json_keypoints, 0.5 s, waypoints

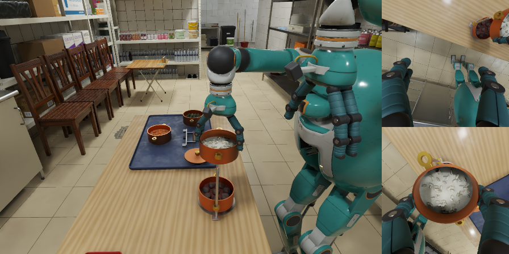R 523 59 246, 0 1 -100, 71 -70 -1, 113, tips 0 -65 147, 12 65 148, -12 65 147. L 424 291 387, 0 0 -100, -1 -100 0, 126, tips 0 75 145, 12 -74 147, -12 -74 147. Base. Camera 740 603 593, -21 -86 -46, -97 25 -3
{"right": {"points": [523.5, 58.2, 366.3, 476.2, 106.2, 246.8, 570.6, 12.6, 245.8], "thumb": [0.0, -64.8, 146.5], "index": [11.5, 64.9, 147.8], "middle": [-11.5, 65.5, 147.3]}, "left": {"points": [424.7, 291.7, 507.1, 423.8, 218.2, 387.4, 425.0, 364.3, 386.8], "thumb": [0.0, 75.1, 145.4], "index": [11.5, -74.0, 146.6], "middle": [-11.5, -74.0, 146.6]}, "base": [0.0, 0.0, 0.000]}

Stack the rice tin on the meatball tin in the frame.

{"right": {"points": [525.2, 58.4, 291.2, 483.0, 100.8, 171.7, 567.3, 18.5, 170.8], "thumb": [0.0, -44.5, 148.8], "index": [11.5, 48.5, 150.3], "middle": [-11.5, 44.8, 150.2]}, "left": {"points": [423.9, 291.8, 507.6, 423.1, 218.2, 387.9, 424.3, 364.3, 387.3]}, "base": [-0.1, 0.0, 0.000]}
